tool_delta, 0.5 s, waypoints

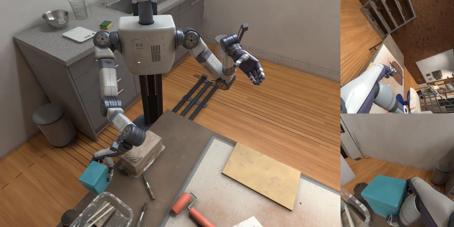R -279 765 380, -20 77 -61, -94 2 34, 60, tips 16 7 125, 20 82 125, 4 82 125, -13 81 122, -27 79 109. L 315 469 675, -33 -5 -94, -90 -30 33, 96, tips 15 12 123, 21 -106 124, 4 -106 125, -13 -107 122, -28 -104 102. Base. Camera 852, 0 73 69, 100 0 0

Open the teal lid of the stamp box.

R502466419536499458485t502545489i500473495m500484497r501492499l500500500 L444583585457455539500 B500500500
